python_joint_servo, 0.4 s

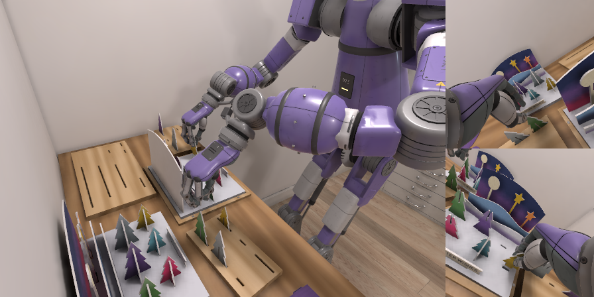R joints 25 39 -27 111 20 -61 29, 468 -195 880, 10 1 -100, 98 16 10, 0, tips 15 40 125, 23 53 126, 6 54 125, -10 42 57. L joints 76 38 -79 97 26 -74 78, 560 148 942, 8 2 -100, -97 -22 -8, 13, tips 15 -33 124, 23 -61 126, 7 -61 125, -10 -40 66. Torso joints 508. Base. Camera 697 573 1337, -35 -78 -52, -92 39 3
right.servo_j([0.435, 0.674, -0.471, 1.946, 0.353, -1.070, 0.499])
right.gripper.move(0.000)
right.move_thumb(0.015, 0.040, 0.125)
right.move_index(0.023, 0.053, 0.126)
right.move_middle(0.006, 0.054, 0.125)
right.move_ring(-0.010, 0.042, 0.057)
left.servo_j([1.324, 0.669, -1.371, 1.701, 0.455, -1.291, 1.362])
left.gripper.move(0.013)
left.move_thumb(0.015, -0.033, 0.124)
left.move_index(0.023, -0.061, 0.126)
left.move_middle(0.007, -0.061, 0.125)
left.move_ring(-0.010, -0.040, 0.066)
torso.move(0.508)
base.move(0.000, 0.000, 0.000)

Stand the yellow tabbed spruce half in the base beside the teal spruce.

right.move_thumb(0.017, 0.056, 0.118)
right.move_index(0.022, 0.045, 0.123)
right.move_middle(0.006, 0.047, 0.122)
left.servo_j([1.301, 0.654, -1.372, 1.669, 0.416, -1.301, 1.404])
left.move_ring(-0.010, -0.040, 0.065)
